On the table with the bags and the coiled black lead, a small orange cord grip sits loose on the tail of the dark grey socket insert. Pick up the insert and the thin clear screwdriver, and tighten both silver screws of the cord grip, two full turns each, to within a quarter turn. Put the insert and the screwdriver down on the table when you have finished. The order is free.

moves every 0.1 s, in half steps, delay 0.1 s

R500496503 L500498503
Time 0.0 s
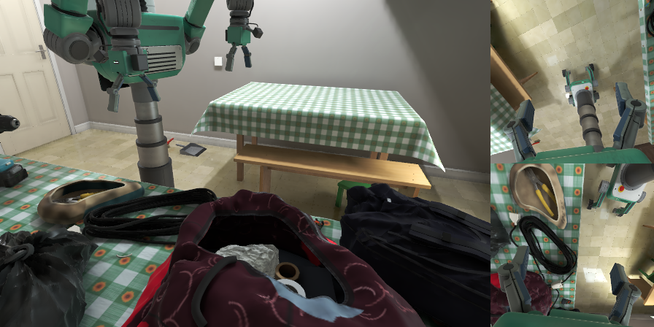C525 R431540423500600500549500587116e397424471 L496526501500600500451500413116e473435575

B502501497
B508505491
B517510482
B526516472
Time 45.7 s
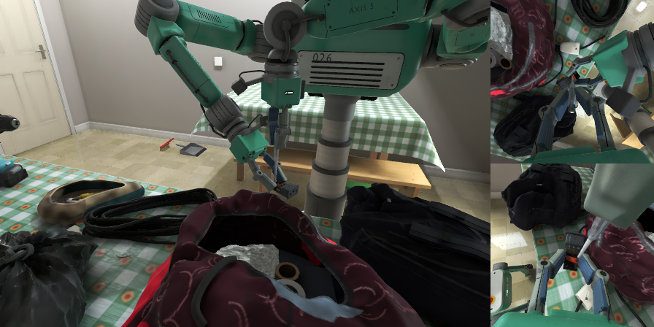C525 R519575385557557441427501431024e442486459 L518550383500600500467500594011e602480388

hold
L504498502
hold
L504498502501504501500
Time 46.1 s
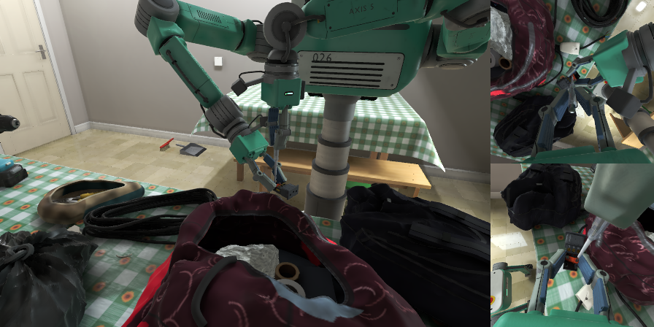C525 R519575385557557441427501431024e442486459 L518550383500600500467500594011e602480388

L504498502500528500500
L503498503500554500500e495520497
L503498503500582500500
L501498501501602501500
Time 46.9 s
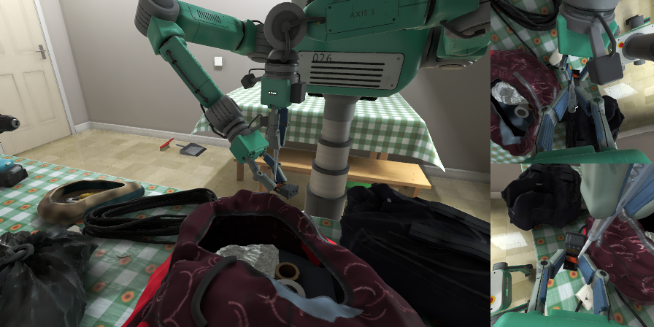C525 R519575385557557441427501431024e442486459 L518549383500600500572500569011e603485386

L503498503500614500500e495524497
L504498502500614500500
L503498503500612500500e496522498
L504498502500612500500
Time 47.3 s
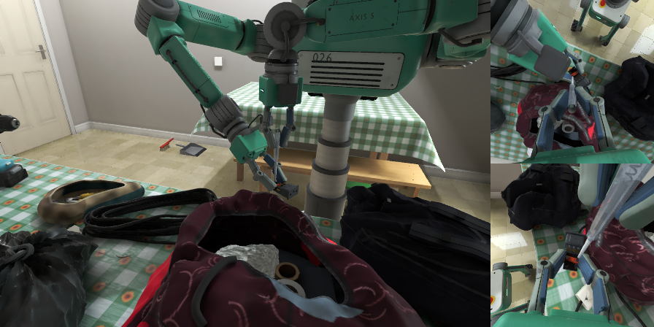C525 R519575385557557441427501431024e442486459 L518550383500600500600500506011e603488385

L503498503500612500500
L503498500500612500500e494518500
L503498503500612500500
L504498502501610501500e496518498
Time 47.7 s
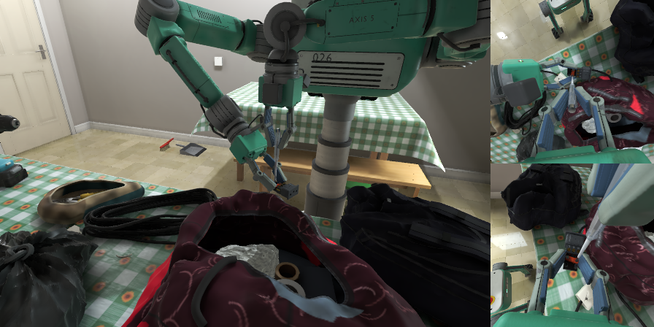C525 R519575385556557441427501431024e442486459 L518550384500600500574499433011e603490384

L504498502501596501500
L504498502500574500500
L503498503500542500500
L501498501500516500500
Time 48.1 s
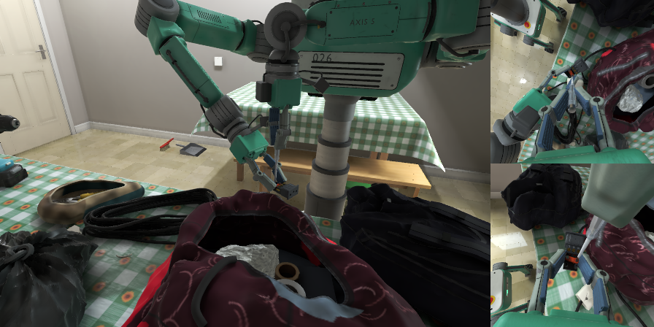C525 R519575385557557441427501431024e442486459 L518550384500600500521500402011e603491384

hold
hold
L503492503e499506501
L503486503501496501500e499504501
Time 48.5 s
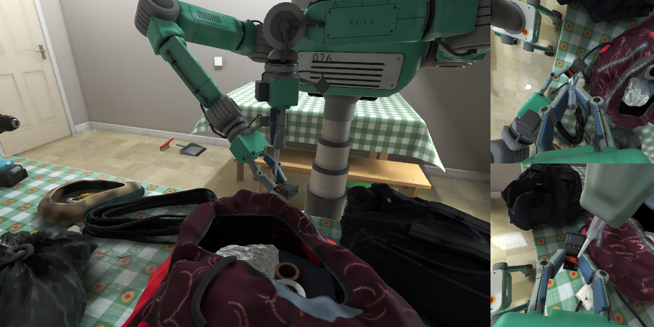C525 R519575385557557441427501431024e442486459 L518549383501600500518500402011e603491384

L503486503501474501500e497500503
L504492502500446500500e496500504
L503496500500416500500e491498505
L503496500500398500500
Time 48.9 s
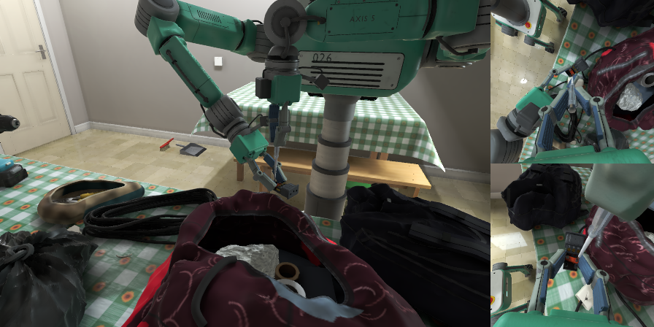C525 R519575385557557441427501431024e442486459 L518548384500600500551500414011e603490384

L503496500499390501500e494492505
L504496502499388501500
L504498502500388500500e494496505
L503496500500386500500
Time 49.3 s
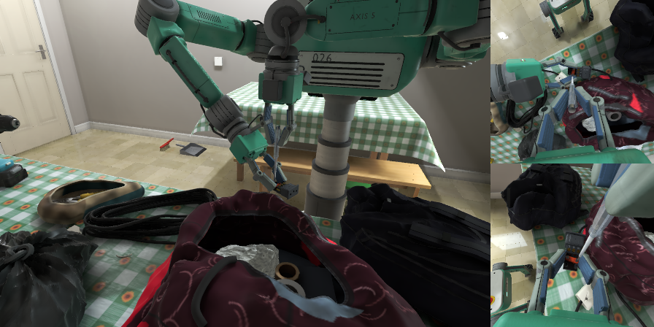C525 R519575385557557441427501431024e442486459 L518548383500600500594500467011e603487385

L501496501500386500500e493496507
L503496500500386500500
L504498502500388500500
L503496500500386500500e494492508
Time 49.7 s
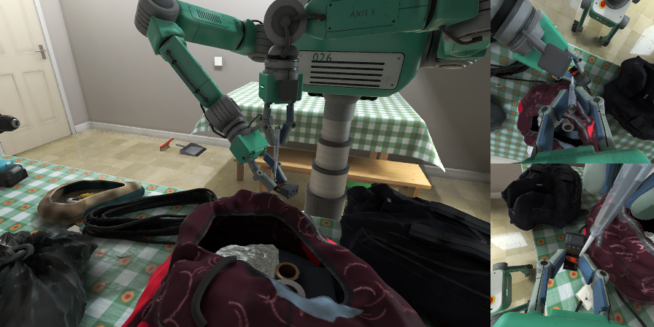C525 R519575385557557441427501431024e442486459 L518548383500600500584500554011e603484386

L503494503500388500500
L504498502500386500500e493494507
L504496502499388501500
L503496500499390501500e494490508
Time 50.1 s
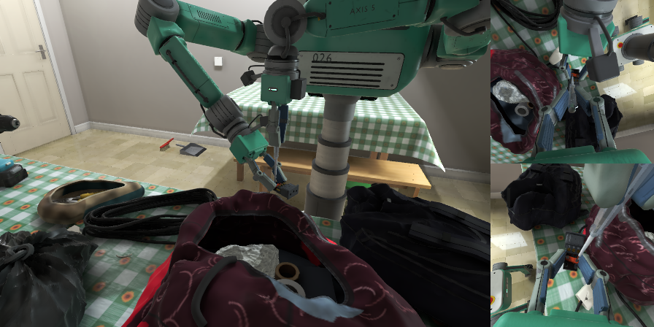C525 R519575385557557441427501431024e442486459 L518548383500600500529500596011e602482387

L503496500500404500500
L503498500500426500500
L504498502500458500500
L505500503500484500500
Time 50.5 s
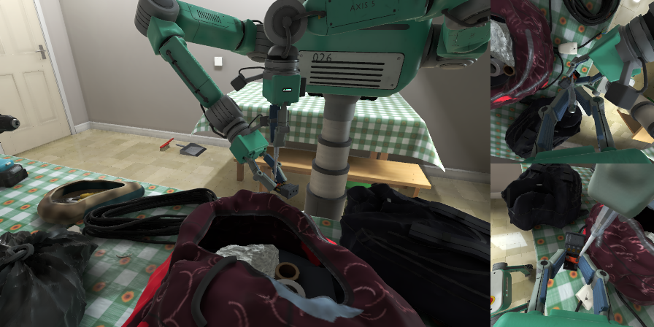C525 R519575385557557441427501431024e442486459 L518548383500600500467500594011e602479388

L504498502
hold
hold
hold
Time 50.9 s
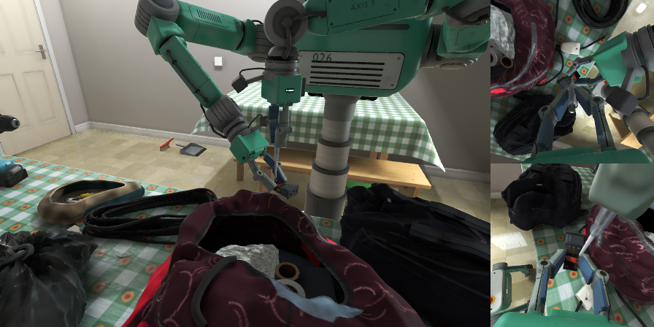C525 R519575385557557441427501431024e442486459 L518548383500600500466500594011e602479388

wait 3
L503500503500504500500
L503502506500506500500
L501502504
L503500503
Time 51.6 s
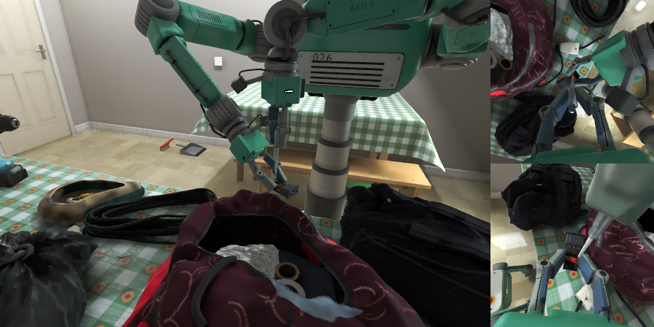C525 R519575385557557441427501431024e442486459 L518549384501600500468500595011e601479388

L503500500
hold
L504498499
hold
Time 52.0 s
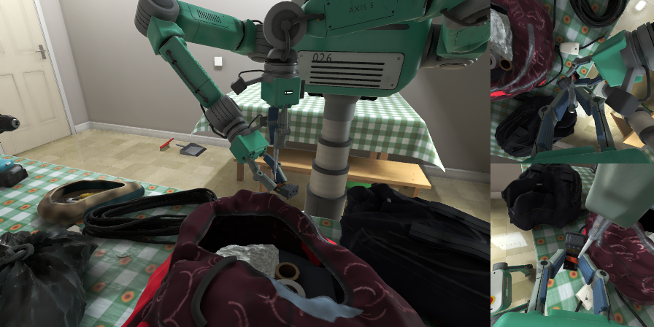C525 R519575385557557441427501431024e442486459 L518549383500600500468500595011e601479388

L504498499
hold
L504498502
L504498504
hold
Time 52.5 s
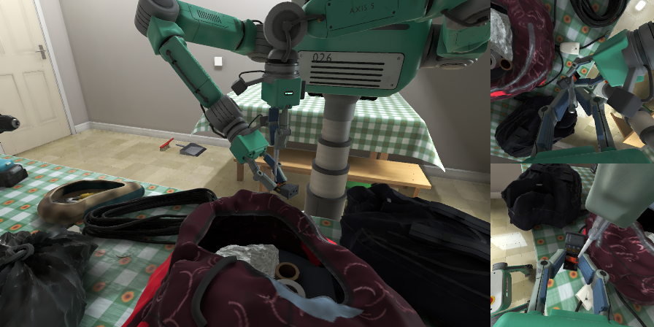C525 R519575385557557441427501431024e442486459 L518550383500600500468500595011e602479388

L503498503
hold
hold
L503498503501528501500e499518496
L503498503501558501500
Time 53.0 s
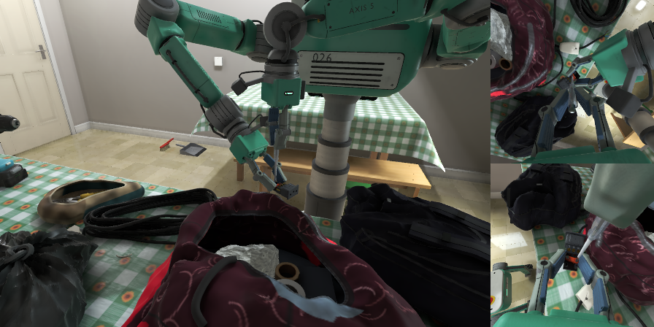C525 R519575385557557441427501431024e442486459 L518550383501600500469500595011e602480388

L503498503500584500500
L503498500500600500500e496524496
L501498501500610500500
L503498500501612501500e499526493
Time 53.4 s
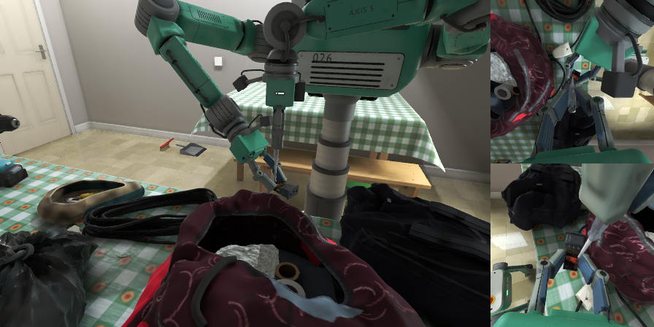C525 R519575385556557441427501431024e442486459 L517550383500600500531500595011e602483387

L504498502501612501500
L504498502500610500500e499522496
L503498503500612500500
L501498501500612500500e496522498
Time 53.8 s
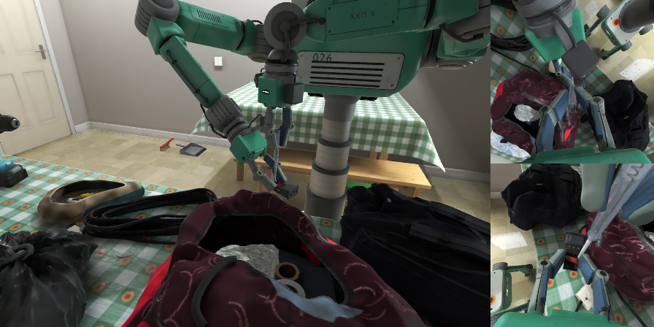C525 R519575385557557441427501431024e442486459 L518550383501600500590500544011e602486385

L503498500501612501500
L504498502501612501500
L504498502500612500500e494518500
L503498503499612501500
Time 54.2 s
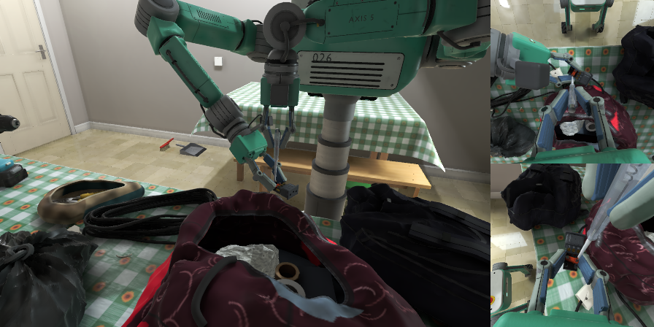C525 R519575385557557441427501431024e442486459 L518550383500600500594500466011e603489385

L501498501500612500500e497520500
L501498501501608501500
L503498503501594501500
L503498503500574503500e499512499
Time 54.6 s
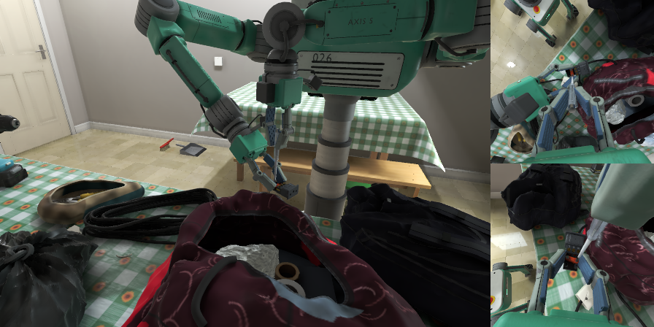C525 R519575385556557441427501431024e442486459 L518550383501600500543500410011e603491384

L503498503499544501500
hold
hold
hold
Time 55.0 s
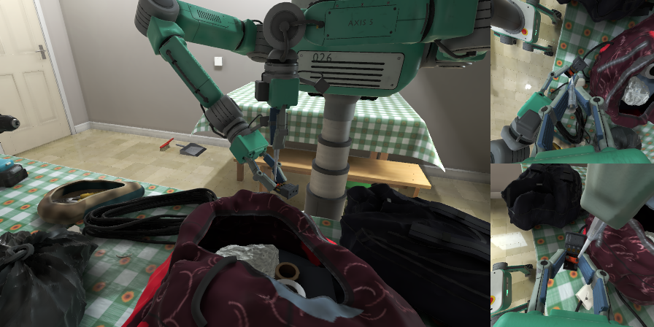C525 R519575385557557441427501431024e442486459 L518550384500600499518499402011e603492384

L503488500
L505480503
L516482509
L527492516500496500500
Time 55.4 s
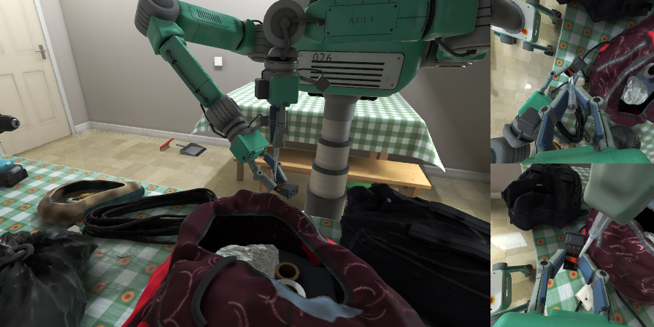C525 R519575385557557441427501431024e442486459 L518548384500600499518499402011e604490383

R504498502500502500500 L522496513501474499500
R504496502500504500500 L511496506503446500500e497502500
R503496503500506500500e509490492 L504496502500420500500e494500503
L504498502499402501500
